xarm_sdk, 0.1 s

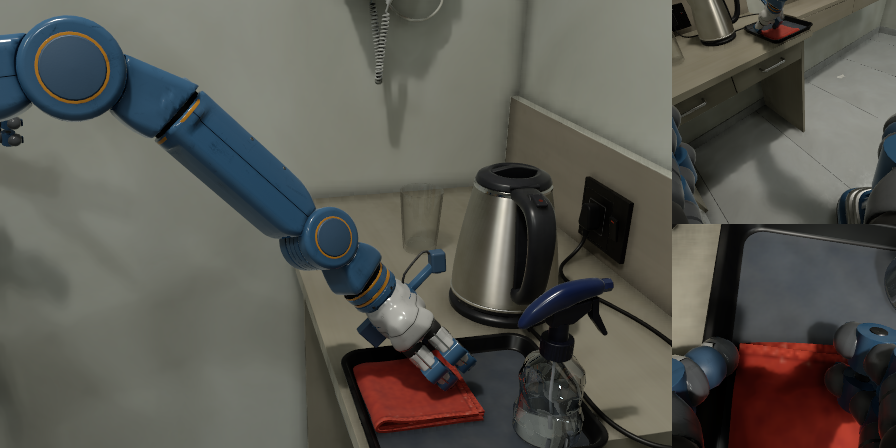R 566 -647 777, 43 -53 -73, -70 -71 10, 54, tips 0 -39 115, 15 38 117, -15 38 117. L 436 94 963, 7 -96 -25, -100 -6 -4, 115, tips 0 72 116, 15 -71 117, -15 -71 117. Camera -122 -954 1261, 77 51 -39, 55 -83 -1
right.set_servo_cartesian([565.6, -647.3, 777.5, 172.5, -42.7, -39.7])
right.set_gripper_position(401)
right.move_thumb(0.0, -38.8, 115.5)
right.move_index(15.2, 37.9, 117.3)
right.move_middle(-15.2, 37.9, 117.3)
left.set_servo_cartesian([436.0, 93.6, 963.0, -171.5, -75.1, -94.6])
left.set_gripper_position(850)
left.move_thumb(0.0, 72.0, 115.6)
left.move_index(15.2, -70.7, 117.3)
left.move_middle(-15.2, -70.7, 117.3)

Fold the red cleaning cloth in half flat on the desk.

right.set_servo_cartesian([565.7, -647.1, 775.6, 172.4, -42.6, -39.6])
right.set_gripper_position(409)
right.move_thumb(0.0, -39.9, 116.3)
right.move_index(15.2, 37.5, 117.1)
right.move_middle(-15.2, 37.5, 117.1)
left.set_servo_cartesian([436.0, 93.7, 962.9, -171.4, -75.1, -94.7])
